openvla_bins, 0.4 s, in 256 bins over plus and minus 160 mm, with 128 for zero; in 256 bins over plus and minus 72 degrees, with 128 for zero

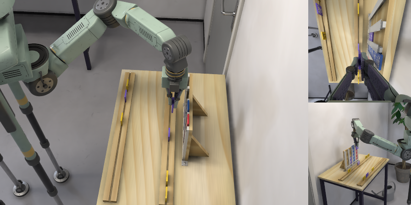R 68 -7 1178, 0 63 78, 100 5 -4, 5. Base. Camera 1156, 0 -63 -78

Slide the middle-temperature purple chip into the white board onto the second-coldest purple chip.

163 83 126 128 128 129 0 128 128 128
